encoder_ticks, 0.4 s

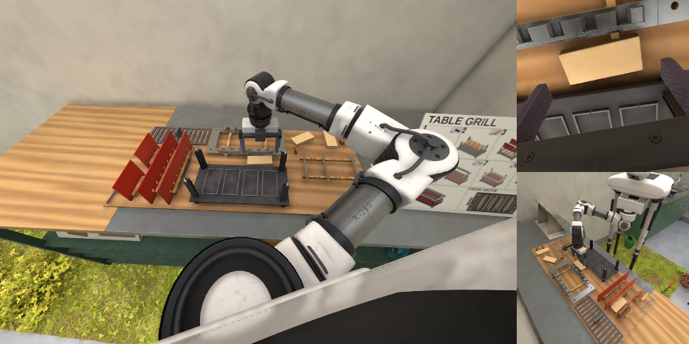R joints 76 101 -86 112 -79 90 -129, 668 -150 86, 0 -1 -100, -26 -97 1, 110. Torso joints 612. Base. Head -16 53. Camera 241 -21 536, 58 -17 -80, -28 -96 0
2915,3198,1071,3324,1155,3072,586,110,612,0,0,2048,1865,2649

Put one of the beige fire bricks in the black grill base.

2914,3187,1057,3329,1140,3062,588,110,612,0,0,2048,1867,2648
